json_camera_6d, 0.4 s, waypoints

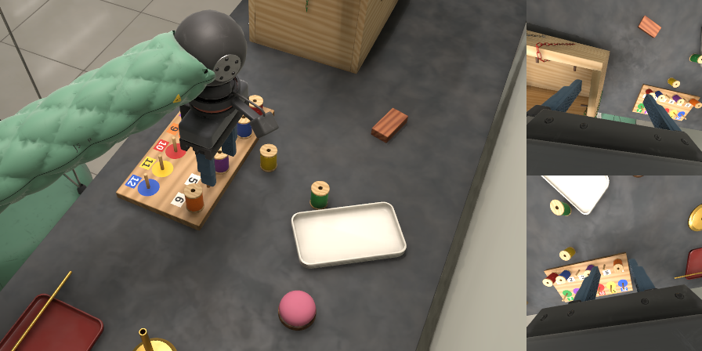R -64 -19 890, 0 63 78, -43 70 -57, 52. L 134 -355 1037, 0 63 78, -43 70 -57, 110. Camera 833, 0 -63 -78
{"right": {"position": [-0.064, -0.019, 0.890], "rotation": [0.903, 0.336, -0.267, -0.429, 0.702, -0.569], "gripper": 0.052}, "left": {"position": [0.134, -0.355, 1.037], "rotation": [0.903, 0.334, -0.269, -0.429, 0.704, -0.566], "gripper": 0.110}}

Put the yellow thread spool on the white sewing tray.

{"right": {"position": [0.009, -0.068, 1.017], "rotation": [0.903, 0.335, -0.269, -0.430, 0.704, -0.566], "gripper": 0.052}, "left": {"position": [0.135, -0.355, 1.038], "rotation": [0.903, 0.333, -0.270, -0.429, 0.704, -0.566], "gripper": 0.110}}
